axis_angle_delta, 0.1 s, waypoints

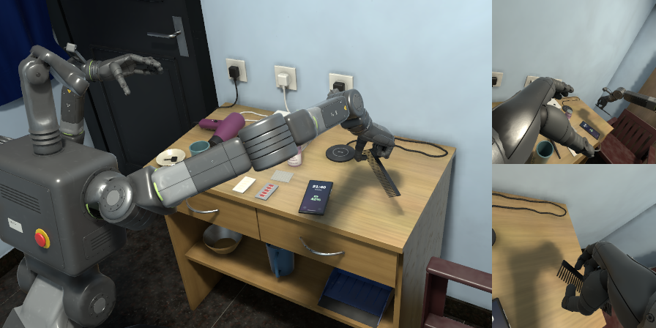R 621 -547 124, -1 10 -100, 75 -66 -7, 17, tips 18 24 107, 17 68 108, 6 44 64, -10 42 58, -22 41 52. L 453 71 347, -15 -93 -34, -92 26 -30, 96, tips 15 12 123, 21 -106 124, 4 -106 125, -13 -107 122, -28 -104 102. Camera -454 -960 915, 65 51 -56, 54 -83 -12

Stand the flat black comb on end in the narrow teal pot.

right position: -0.8 3.1 3.0; rotation: 0.86 -0.38 0.35 9.9; gripper: 0.2; thumb: 0.0 0.3 -0.1; index: 0.1 -0.6 -0.2; middle: 0.0 0.0 0.0; ring: 0.0 0.1 -0.1; little: 0.1 -0.1 0.1
left position: 0.1 0.0 0.0
